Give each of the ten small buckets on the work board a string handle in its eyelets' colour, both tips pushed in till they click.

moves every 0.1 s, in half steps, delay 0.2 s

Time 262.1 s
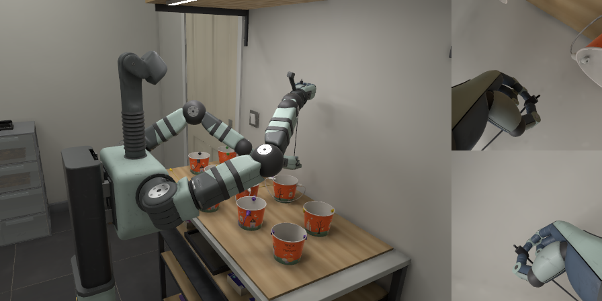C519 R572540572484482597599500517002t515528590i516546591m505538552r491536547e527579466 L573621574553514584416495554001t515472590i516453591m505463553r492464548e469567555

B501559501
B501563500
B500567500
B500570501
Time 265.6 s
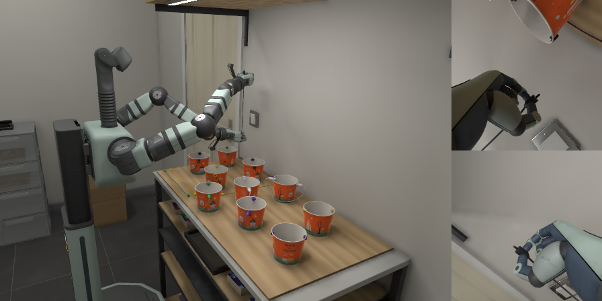C519 R523540659483483597599500517002t514528590i516546591m505538552r491536547e480579551 L524621660553514584416495554001t516472590i516453591m505463553r492463547e421567640

R492542503486496506500t502514493i503485489 L467478477480508499500t501486492i503514490
R493564501479494507500t503515493 L454466468471510499500t501485492
R494576499473492509500 L447462462466512501500t502484492i504516489
R498586495470492510500 L450462466463512502500
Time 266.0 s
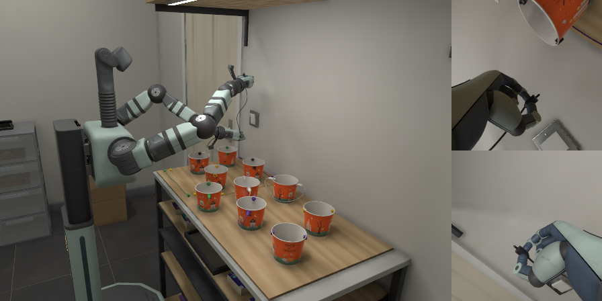C519 R523545660482487597598503518002t514528590i516546591m505538552r491536547e480580550 L521619658555519581417499556001t516472590i516453591m505463553r492463547e418563642

R504590488469494509500 L454468470462508501500
R512596481466494505500 L462474481460504500500
R517596475463494502500 L470480489461502503500
R522594469462496501500 L477488497461498503500e475502546
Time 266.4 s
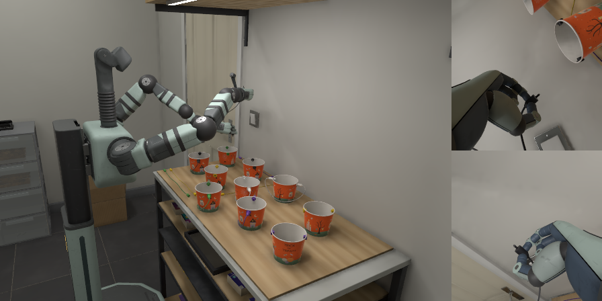C519 R523563658478505597597514522002t515528590i516546592m505538552r491536547e481581547 L511612650561539569422514561001t516471590i515453592m505463553r492463547e407554648

R522592464461496498500 L482492504460496504500
R523590458462498496500e503504504 L491500513462492505500
R523586454460498495500 L497504519463490506500
R522582451461498494500 L504510522463490506500
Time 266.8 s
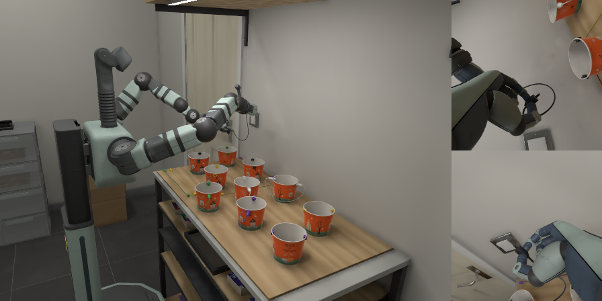C519 R528584652474531591596520520002t515528590i516546592m505538552r491536547e482581545 L506610649559558555421529554001t516471590i515453592m505463553r492463547e400553657

R520576452462498492500 L510514525463490506500
R514574449460500491500 L513520527465488507500
R508568448460500491500 L515524528464488509500
R501562449461498489500 L518526527462488508500
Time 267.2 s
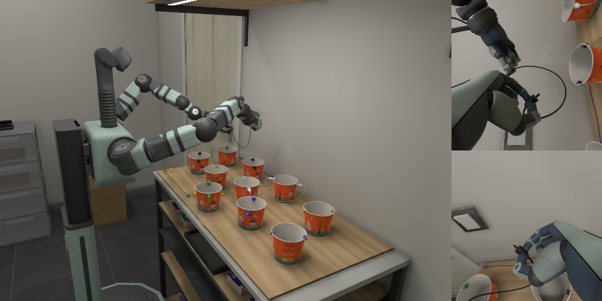C519 R533603642475556579597521515002t515528590i516546592m505538552r491536547e482581544 L507613653553574541416538538001t516471590i515453592m505463553r492463547e399556663

R497558449462498490500 L520528523463490506500
R487552451462500492500 L521530522463492506500
R480548452462500492500 L521532520462492508500
R468544457463500493500 L520534514462494505500
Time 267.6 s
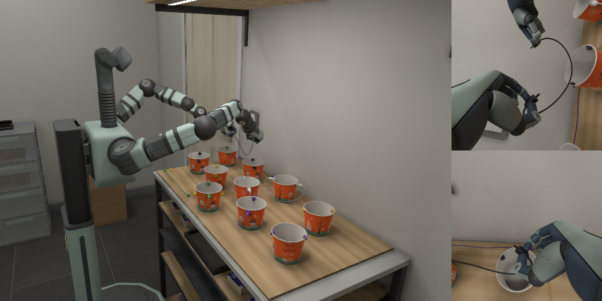C519 R535618631479578559598518511002t515528590i516546592m505538552r491536547e481579543 L511619658545586524411541520001t516471590i515453592m505463553r492463547e403563668

R462538461466500492500e496494507 L518534509462496503500
R454534463465500494500e494490513 L516534504462498503500t501484492
R449528468467500495500e486476520 L516530499463498502500
R451520473473500495500e481468520 L511526496469498500500
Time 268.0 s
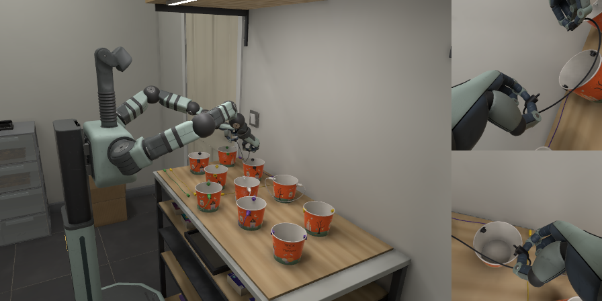C519 R530627622484590540599515507002t515528590i516546592m505538553r491536547e480576543 L515626660541591504409541506001t516471590i515453592m505463553r492463547e406572673

R461514480481500497500e483474516 L506518496476500499500
R477506488489500499500e490486515 L502508496487500500500
R491502496
R496500498
